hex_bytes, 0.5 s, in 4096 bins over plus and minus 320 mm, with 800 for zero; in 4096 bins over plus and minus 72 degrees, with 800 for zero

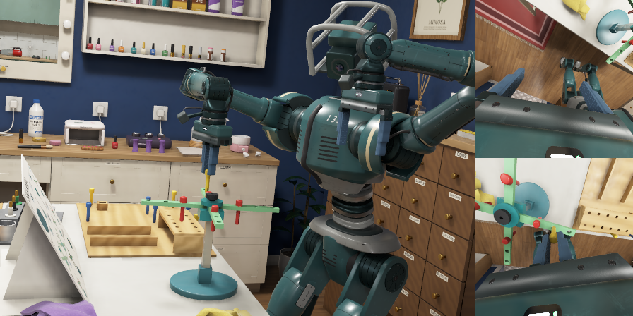R -43 324 1615, 0 100 0, -62 0 78, 15. L 284 185 1352, 0 100 0, -54 0 84, 110. Base. Camera 603, 2 17 98, 100 -10 0

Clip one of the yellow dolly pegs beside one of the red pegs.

801800849800800800FF7800800800800800800000800800800
